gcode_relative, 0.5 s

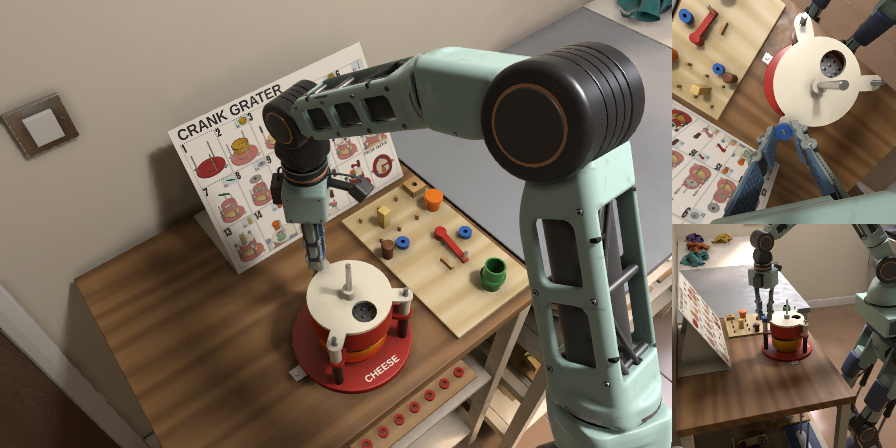R 531 -2 163, -1 0 -100, -78 63 0, 26. Base. Camera 48 268 889, 54 -35 -77, -59 -81 -5

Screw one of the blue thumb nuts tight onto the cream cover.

G91 G1 X0.3 Y-0.2 Z-0.6 A0.3 B0.3 C43.9 S40.5
